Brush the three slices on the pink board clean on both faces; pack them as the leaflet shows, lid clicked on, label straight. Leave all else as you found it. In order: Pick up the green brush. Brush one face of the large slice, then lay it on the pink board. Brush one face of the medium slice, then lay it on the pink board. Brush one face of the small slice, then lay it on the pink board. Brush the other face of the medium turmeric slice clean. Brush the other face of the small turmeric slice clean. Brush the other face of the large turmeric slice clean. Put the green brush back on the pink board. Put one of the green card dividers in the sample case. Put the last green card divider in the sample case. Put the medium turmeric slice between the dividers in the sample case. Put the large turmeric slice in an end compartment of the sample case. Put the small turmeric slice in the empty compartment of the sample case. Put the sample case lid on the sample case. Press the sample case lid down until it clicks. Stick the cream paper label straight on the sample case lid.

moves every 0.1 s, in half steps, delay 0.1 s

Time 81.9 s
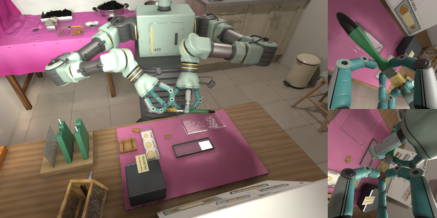C542 R503621389570564470519441421014t500485632i513507632m487507632e398604424 L519626389493586450498450413030t500525632i517489630m479488631e591584429

L509480515
L519478516t500494497i499503499
L523482514i500502500m502505498
L520496506
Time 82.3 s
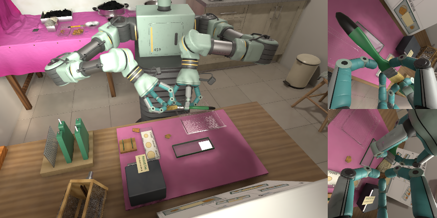C542 R504620389570564470519441421014t500485632i514507632m487507632e398604424 L521623391493586450498450414030t500525632i517489630m479488631e594582430

L512508497
L495518489
L480520487
L475508490
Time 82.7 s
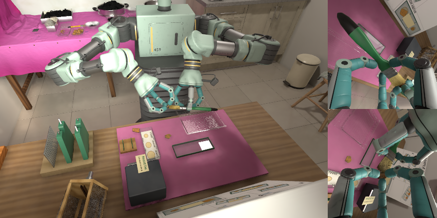C542 R504621389570564470520441421014t500485632i514507632m487507632e398604424 L521626390493586450498450414030t500525632i517489630m479488631e594584430

L479492496
L496480505
L509478511
L518478515i499503499m502507497
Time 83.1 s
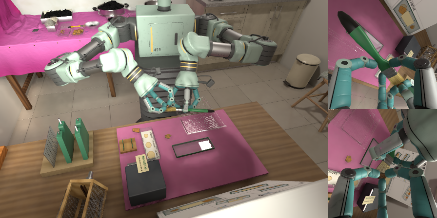C542 R503620389570564470519441421014t500485632i514507632m487507632e397604424 L519625390493586450498450414030t500525632i518489630m479488631e592583430

L523482511i500502499m502506498
L522494505
R500500504501500502500 L520508497i500502500
R500512512504500510500 L525522491500498500500
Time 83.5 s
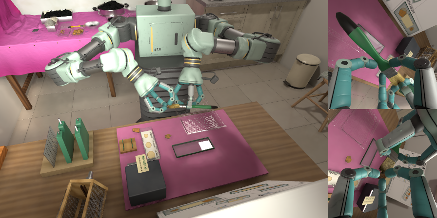C542 R504621389570564470520442421014t500485632i514507632m487507632e398604424 L523623390493586450498450414030t500525632i517489630m479488632e595582431

R500528519510500520500i497499498 L539530487500496500500
R500546531514502531500 L562532490500490500500
R501558537519502538500 L580528496500486500500
R502564541519502542500 L580522500500486500500
